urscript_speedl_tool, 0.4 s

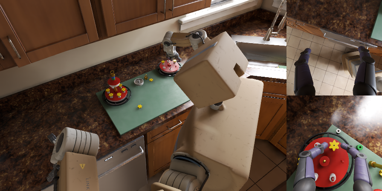R 206 837 1219, 26 81 53, 90 0 -43, 34, tips 0 -25 146, 0 25 146. L -292 622 304, -37 88 30, 63 0 78, 126, tips 0 75 146, 0 -74 147. Base. Camera 917, -3 70 71, 100 4 0

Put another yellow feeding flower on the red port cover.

speedl(in_tool([-0.021, -0.034, -0.097, 0.08, -0.05, -0.11]), a=5) # right
rq_move(186) # right
set_thumb([0.000, 0.000, 0.000]) # right
set_index([0.000, 0.000, 0.000]) # right
speedl(in_tool([0.000, 0.001, 0.000, 0.00, 0.00, 0.00]), a=5) # left
rq_move(0) # left
set_thumb([0.000, 0.000, 0.000]) # left
set_index([0.000, 0.000, 0.000]) # left
set_base([0.000, 0.000, 0.000])
